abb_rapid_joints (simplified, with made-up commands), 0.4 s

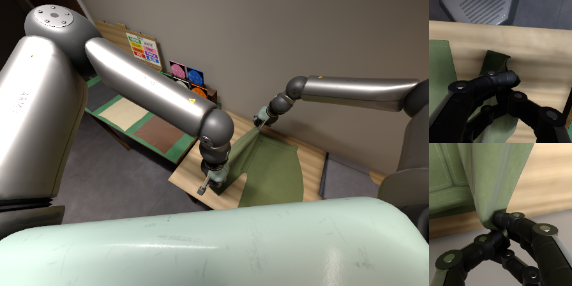R joints 92 52 -115 99 -51 -17 79, 607 -299 873, 37 3 -93, 54 81 23, 2, tips 0 -5 142, 23 1 145, 0 14 149, -23 -12 140. L joints 104 1 -107 127 -68 1 89, 297 -22 942, 0 1 -100, 59 81 1, 0, tips 0 6 142, 23 8 140, 0 -11 148, -23 5 142. Torso joints 766. Base. Head -5 58. Camera 124 -8 1478, 52 -4 -85, -9 -100 0
T_ROB_R: MoveAbsJ [92.2,51.8,-114.7,99.3,-50.5,-16.8,79.4], v10, fine, tool0;
T_ROB_R: g_MoveTo 1.8;
T_ROB_R: Set_thumb [0.0,-5.1,141.9];
T_ROB_R: Set_index [23.0,0.6,144.8];
T_ROB_R: Set_middle [0.0,14.4,148.7];
T_ROB_R: Set_ring [-23.0,-12.1,140.1];
T_ROB_L: MoveAbsJ [104.4,1.0,-107.2,127.3,-68.5,1.5,88.5], v10, fine, tool0;
T_ROB_L: g_MoveTo 0.0;
T_ROB_L: Set_thumb [0.0,5.5,142.0];
T_ROB_L: Set_index [23.0,7.9,140.3];
T_ROB_L: Set_middle [0.0,-11.1,148.4];
T_ROB_L: Set_ring [-23.0,4.7,142.4];
Set_torso [765.9];
Set_base [0.0,0.0,0.0];
Set_head [-4.9,58.1];

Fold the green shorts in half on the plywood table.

T_ROB_R: MoveAbsJ [93.2,56.0,-114.6,103.7,-49.5,-19.9,78.3], v60, fine, tool0;
T_ROB_R: g_MoveTo 0.0;
T_ROB_R: Set_thumb [0.0,13.9,130.1];
T_ROB_R: Set_index [23.0,-9.5,139.6];
T_ROB_R: Set_middle [0.0,-6.9,139.5];
T_ROB_R: Set_ring [-23.0,-12.4,139.0];
T_ROB_L: MoveAbsJ [106.3,-1.8,-102.9,127.2,-70.0,5.2,92.2], v100, fine, tool0;
T_ROB_L: Set_thumb [0.0,-12.8,129.7];
T_ROB_L: Set_index [23.0,8.9,139.7];
T_ROB_L: Set_middle [0.0,10.0,139.0];
T_ROB_L: Set_ring [-23.0,9.8,139.4];
Set_base [-0.1,0.1,0.0];
